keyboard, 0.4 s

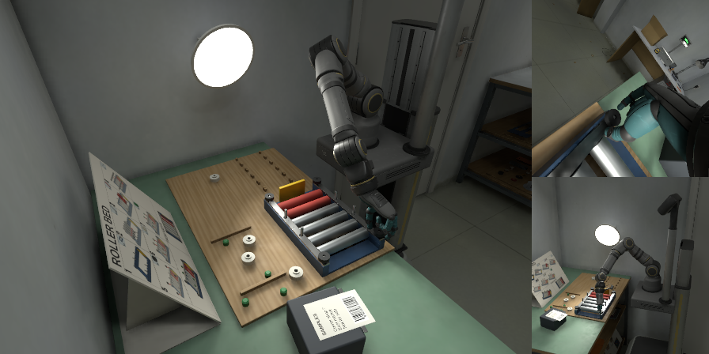R 265 581 613, 0 100 0, 64 0 -76, 23, tips 11 14 104, 13 65 105, 6 36 59. Base. Camera 647, -2 55 83, 100 4 0

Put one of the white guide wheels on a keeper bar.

> a40 r25 s17 e9 z4 thumb 1 -3 0 index 0 3 0 middle -1 1 3
